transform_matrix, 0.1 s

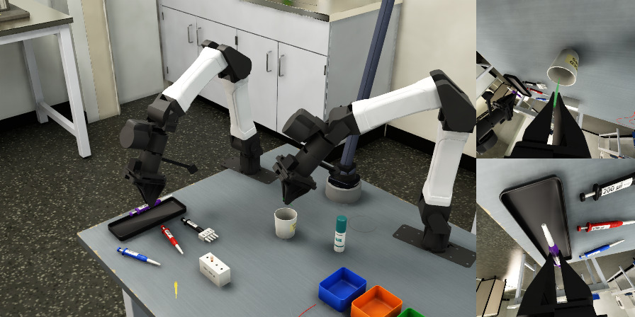R 437 -334 919, 44 -6 -89, 20 98 3, 12. L 258 -13 967, 42 -43 -80, 46 86 -22, 6. Camera 1185 632 1713, -66 -57 -49, -65 76 -2
right matrix: -0.873 0.202 0.445 0.437 0.196 0.979 -0.060 -0.334 -0.447 0.035 -0.894 0.919; gripper: 0.012
left matrix: -0.781 0.458 0.424 0.258 0.274 0.862 -0.427 -0.013 -0.561 -0.217 -0.799 0.967; gripper: 0.006

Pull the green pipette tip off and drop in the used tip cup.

right matrix: -0.873 0.202 0.444 0.437 0.197 0.979 -0.059 -0.334 -0.447 0.036 -0.894 0.919; gripper: 0.002
left matrix: -0.779 0.460 0.426 0.259 0.273 0.860 -0.430 -0.015 -0.564 -0.218 -0.796 0.949; gripper: 0.000
